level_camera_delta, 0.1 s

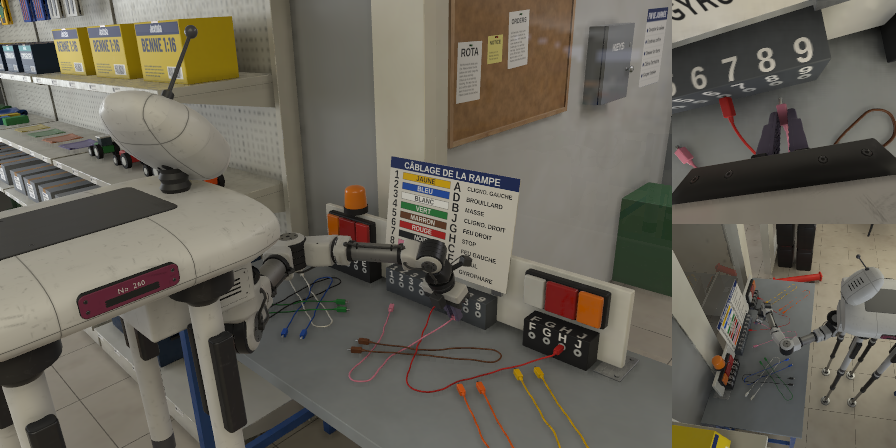R 266 752 1289, 32 90 30, 68 1 -74, 12. Base. Camera 800, -2 35 94, 100 6 0

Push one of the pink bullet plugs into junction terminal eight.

R509500510500500500488 B500500500
